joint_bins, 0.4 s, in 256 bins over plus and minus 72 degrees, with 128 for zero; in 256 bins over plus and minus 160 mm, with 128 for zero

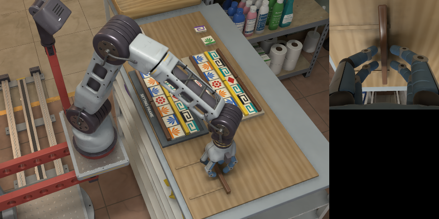R joints 47 17 106 0 57 -47, 660 -367 40, 0 0 -100, 100 0 0, 24, tips 19 -20 147, 18 20 147, -18 20 147, -18 -20 147. Torso joints 245. Base. Camera 245 -946 1165, 23 60 -77, 93 -36 0

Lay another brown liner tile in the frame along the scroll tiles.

128 128 128 128 127 128 13 128 133 128 128 123 128 128 124 128 128 132 128 128 128 128 128
